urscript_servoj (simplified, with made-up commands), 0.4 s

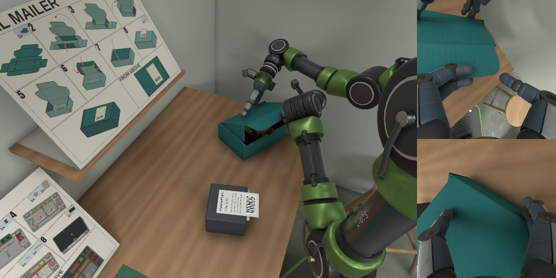R joints -1 37 55 65 -107 67, 650 -49 93, 3 48 -88, 51 -77 -40, 125, tips 0 -71 145, 12 70 147, -12 72 146. L joints -32 -3 119 41 -62 100, 484 -108 164, 56 -36 -75, -20 -93 30, 41, tips 0 30 129, 12 -28 130, -12 -29 131. Torso joints 578. Camera 62 541 740, 59 -41 -70, -58 -82 -1
right: servoj([-0.0200, 0.6398, 0.9564, 1.1263, -1.8720, 1.1637])
right: rq_move(1)
right: set_thumb([0.000, -0.071, 0.145])
right: set_index([0.012, 0.070, 0.147])
right: set_middle([-0.012, 0.072, 0.146])
left: servoj([-0.5604, -0.0470, 2.0750, 0.7213, -1.0762, 1.7465])
left: rq_move(172)
left: set_thumb([0.000, 0.030, 0.129])
left: set_index([0.012, -0.028, 0.130])
left: set_middle([-0.012, -0.029, 0.131])
set_torso([0.578])

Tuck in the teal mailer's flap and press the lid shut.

right: servoj([-0.0197, 0.6339, 0.9642, 1.1286, -1.8664, 1.1762])
right: rq_move(6)
right: set_index([0.012, 0.071, 0.146])
right: set_middle([-0.012, 0.068, 0.148])
left: servoj([-0.5815, -0.0939, 2.0389, 0.7385, -0.9471, 1.5835])
left: rq_move(167)
left: set_index([0.012, -0.032, 0.132])
